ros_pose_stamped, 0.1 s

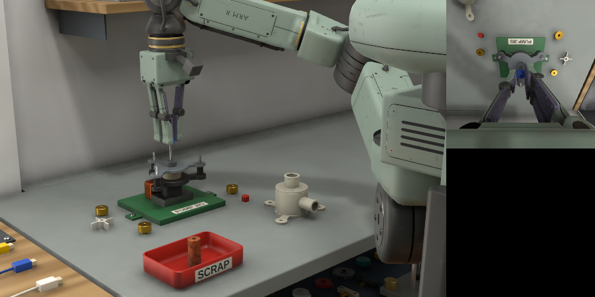R 753 1 143, 0 0 -100, 0 100 0, 15. Camera -213 703 444, 73 -63 -27, -65 -76 -1
pose: {position: {x: 0.7526, y: 0.0007, z: 0.1434}, orientation: {x: 0.001, y: -1.000, z: 0.001, w: 0.001}}
gripper: {position: 0.0152}

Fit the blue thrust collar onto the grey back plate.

pose: {position: {x: 0.7529, y: -0.0002, z: 0.1384}, orientation: {x: 0.001, y: -1.000, z: 0.000, w: 0.001}}
gripper: {position: 0.0084}
